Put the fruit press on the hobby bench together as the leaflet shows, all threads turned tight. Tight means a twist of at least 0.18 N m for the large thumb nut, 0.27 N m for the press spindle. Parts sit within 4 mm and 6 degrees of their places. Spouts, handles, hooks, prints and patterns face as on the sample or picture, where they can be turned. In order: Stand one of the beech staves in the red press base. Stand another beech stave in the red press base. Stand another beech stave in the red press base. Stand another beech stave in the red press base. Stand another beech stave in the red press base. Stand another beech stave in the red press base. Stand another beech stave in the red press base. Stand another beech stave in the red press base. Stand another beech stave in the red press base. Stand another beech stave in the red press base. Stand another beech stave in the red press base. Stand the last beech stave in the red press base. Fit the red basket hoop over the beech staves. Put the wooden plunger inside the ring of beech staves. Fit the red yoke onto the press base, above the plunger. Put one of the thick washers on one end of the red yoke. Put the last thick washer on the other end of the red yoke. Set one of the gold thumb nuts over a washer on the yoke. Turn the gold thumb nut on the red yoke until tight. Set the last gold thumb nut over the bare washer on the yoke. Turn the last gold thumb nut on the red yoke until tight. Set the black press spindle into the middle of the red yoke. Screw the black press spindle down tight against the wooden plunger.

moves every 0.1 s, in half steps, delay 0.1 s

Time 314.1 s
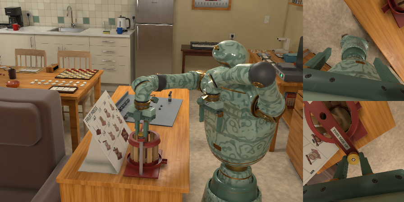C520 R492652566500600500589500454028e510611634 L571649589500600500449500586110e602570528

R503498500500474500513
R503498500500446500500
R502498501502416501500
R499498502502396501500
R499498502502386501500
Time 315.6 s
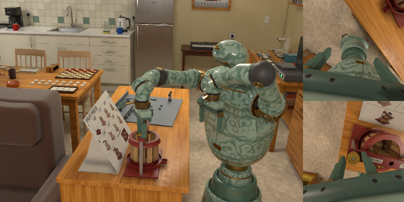C520 R492652566500600500454500589041e511605635 L571649589500600500449500586110e602570528

R500498500503386500500
R502498501503384500500
R502498501500384500500
R500498500500384500500
R500498500503384500500
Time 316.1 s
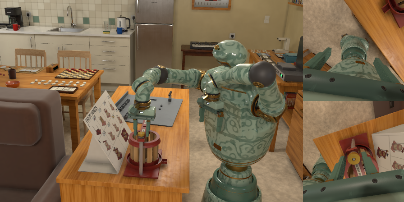C520 R492652566500600500400500506041e512602635 L571649589500600500449500586110e602570528

R502500501503384500500e502498497
R502500501500386500500
R499500502500386500500
R500498500502384501500
R503498500502384501500
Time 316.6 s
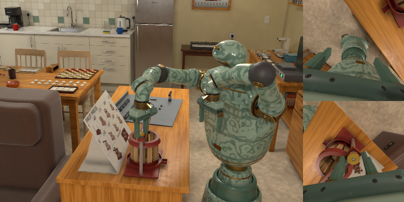C520 R492652566500600500444500417041e512601635 L571649589500600500449500586110e602570528

R502498501503386500500
R499498502503398500500
R502498501500416500500
R502498501500450500500
hold
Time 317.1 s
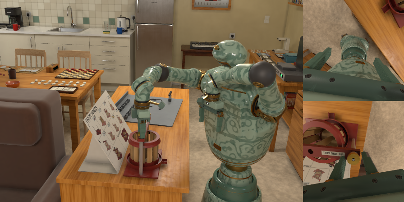C520 R492652566500600500524500403041e513599635 L571649589500600500449500586110e602570528

hold
hold
R500500500500526500460
R500500500500554500500
R502500501499584502500
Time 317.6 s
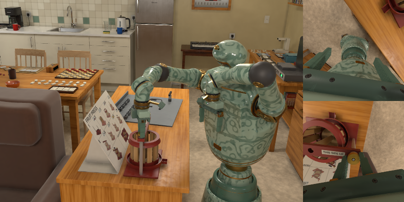C520 R492652566500600500520500402029e513599635 L571649589500600500449500586110e602570528

R502500501497604500500e493508503
R502500501497612500500
R502500501498614499500
R502500501498616499500
R502500501497616500500
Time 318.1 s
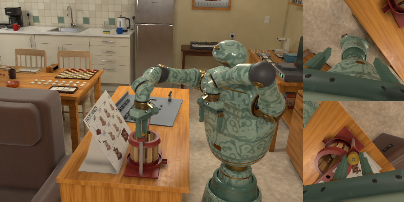C520 R492652566500600501433501426029e513601635 L571649589500600500449500586110e602570528

R502500501497616500500
R502500501497616500500
R502500501497616500500e493516500
R502500501497616500500
R502500501498616499500
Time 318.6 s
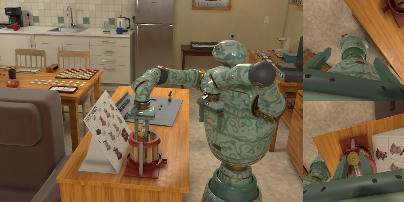C520 R492652566500600500402500520029e512603635 L571649589500600500449500586110e602570528

R502500501498616499500
R502500501498616499500
R502500501498616499500
R503498500498616499500
R503498500497614500500
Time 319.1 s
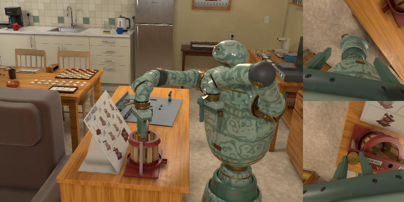C520 R492652566500600500458500591029e511605635 L571649589500600500449500586110e602570528

R503498500497614500500
R503498500498616499500
R503498500498616499500
R503498500497616500500
R503498500497616500500
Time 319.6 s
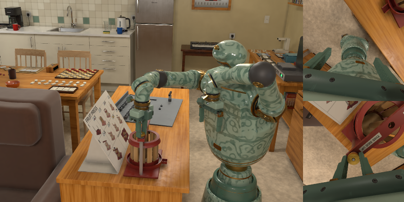C520 R492653566500600501565499576029e511607634 L571649589500600500449500586110e602570528

R503498500496616499500e495520497
R503498500497616500500
R503498500497612500500
R503498500497602500500
R503498500497584500500
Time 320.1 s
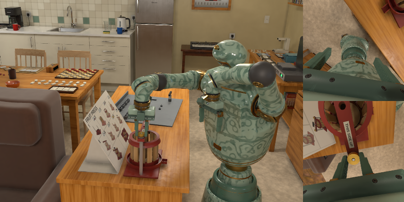C520 R492653566500600501599500484029e511611634 L571649589500600500449500586110e602570528

R503498500498550499500
hold
hold
R503498500500500500500
hold
hold
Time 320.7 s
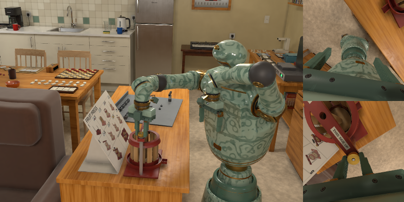C520 R492653566500600501589500455029e511612634 L571649589500600500449500586110e602570528

R503498500500474500512
R503498500500444500500
R500498500500416500500
R499500502502396501500
R499500502502388501500
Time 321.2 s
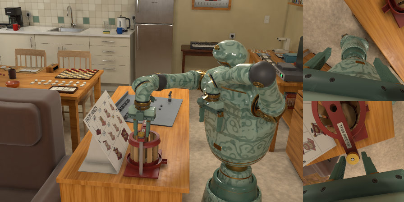C520 R492653566500600500599500487041e511611634 L571649589500600500449500586110e602570528

R502498501502386501500
R502498501502384501500
R502498501502384501500
R502498501503384500500
R502498501503384500500
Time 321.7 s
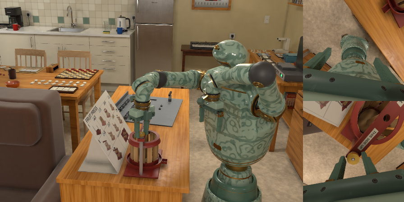C520 R492653566499600500562500578041e511607635 L571649589500600500449500586110e602570528

R500498500500384500500
R500498500500386500500e499498502
R500500500502386501500
R502500501502384501500
R502498501502384501500
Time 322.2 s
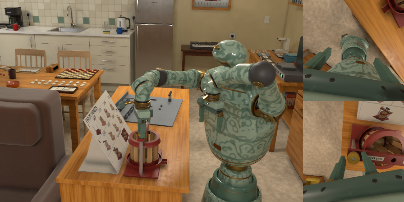C520 R492653566500600500464500593041e511605635 L571649589500600500449500586110e602570528

R502498501503386500500
R500498500503386500500
R500500500502384501500
R502498501500384500500
R502498501500384500500
